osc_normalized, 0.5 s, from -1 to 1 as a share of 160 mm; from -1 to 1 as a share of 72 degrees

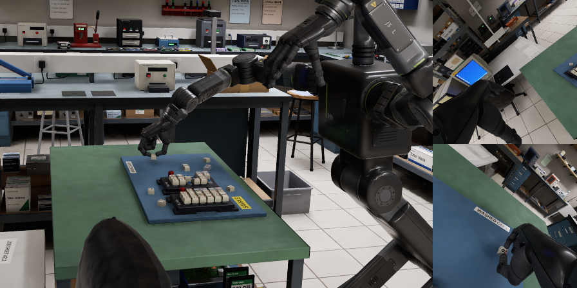R 567 -364 27, 0 0 -100, 100 -9 0, 4, tips 18 32 107, 18 60 108, 6 43 69, -10 40 61, -21 40 55. L 419 441 412, 0 0 -100, -100 0 0, 96, tips 15 12 123, 21 -106 124, 4 -106 125, -13 -107 122, -28 -104 102. Base. Camera 909 1575 589, -27 -93 -25, -96 27 4

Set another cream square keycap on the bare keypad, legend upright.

[-0.135, 0.660, 0.116, 0.002, -0.001, -0.459, 1.00, 0.000, 0.000, 0.000, 0.000, 0.000, 0.000, 0.000, 0.000, -0.023, 0.001, 0.006, -0.017, -0.006, 0.003, -0.016, 0.002, 0.005, -0.002, 0.000, 0.000, 0.000, -1.00, 0.000, 0.000, 0.000, 0.000, 0.000, 0.000, 0.000, 0.000, 0.000, 0.000, 0.000, 0.000, 0.000, 0.000, 0.000, 0.000, 0.000, 0.000]
